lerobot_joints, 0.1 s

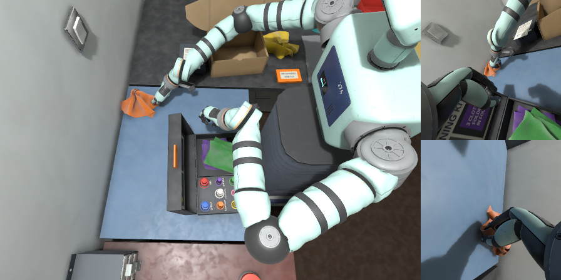R joints 62 39 -68 68 51 -38 6, 656 -168 19, 40 -30 -87, 60 80 0, 6, tips 13 29 105, 18 48 106, 3 48 106. L joints 80 51 -75 127 65 -76 89, 432 26 181, 7 -5 -100, -82 57 -9, 10, tips 13 -28 104, 18 -51 105, 4 -50 105. Torso joints 264. Base. Camera 450 379 870, -2 -39 -92, -100 1 2
{"right_j1.pos": 61.8, "right_j2.pos": 38.6, "right_j3.pos": -68.1, "right_j4.pos": 67.6, "right_j5.pos": 51.5, "right_j6.pos": -37.9, "right_j7.pos": 6.4, "right_grip.pos": 7, "right_thumb_x.pos": 13.0, "right_thumb_y.pos": 29.3, "right_thumb_z.pos": 104.7, "right_index_x.pos": 17.9, "right_index_y.pos": 47.6, "right_index_z.pos": 106.0, "right_middle_x.pos": 3.3, "right_middle_y.pos": 48.2, "right_middle_z.pos": 105.8, "left_j1.pos": 80.1, "left_j2.pos": 51.5, "left_j3.pos": -75.3, "left_j4.pos": 126.6, "left_j5.pos": 65.3, "left_j6.pos": -76.0, "left_j7.pos": 88.7, "left_grip.pos": 13, "left_thumb_x.pos": 12.9, "left_thumb_y.pos": -27.7, "left_thumb_z.pos": 104.2, "left_index_x.pos": 17.8, "left_index_y.pos": -51.0, "left_index_z.pos": 105.2, "left_middle_x.pos": 3.6, "left_middle_y.pos": -50.4, "left_middle_z.pos": 105.0, "t1.pos": 264.4, "forward.pos": 0.0, "left.pos": 0.0, "turn_left.pos": 0.0}

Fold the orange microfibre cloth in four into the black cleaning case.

{"right_j1.pos": 61.8, "right_j2.pos": 38.6, "right_j3.pos": -68.1, "right_j4.pos": 67.6, "right_j5.pos": 51.5, "right_j6.pos": -37.9, "right_j7.pos": 6.4, "right_grip.pos": 0, "right_thumb_x.pos": 13.0, "right_thumb_y.pos": 34.3, "right_thumb_z.pos": 104.7, "right_index_x.pos": 17.9, "right_index_y.pos": 40.6, "right_index_z.pos": 105.0, "right_middle_x.pos": 3.3, "right_middle_y.pos": 42.2, "right_middle_z.pos": 105.8, "left_j1.pos": 80.1, "left_j2.pos": 51.5, "left_j3.pos": -75.3, "left_j4.pos": 126.6, "left_j5.pos": 65.3, "left_j6.pos": -76.0, "left_j7.pos": 88.7, "left_grip.pos": 13, "left_thumb_x.pos": 13.0, "left_thumb_y.pos": -27.2, "left_thumb_z.pos": 104.0, "left_index_x.pos": 17.8, "left_index_y.pos": -51.0, "left_index_z.pos": 105.2, "left_middle_x.pos": 3.6, "left_middle_y.pos": -50.4, "left_middle_z.pos": 105.0, "t1.pos": 264.4, "forward.pos": 0.0, "left.pos": 0.0, "turn_left.pos": 0.0}
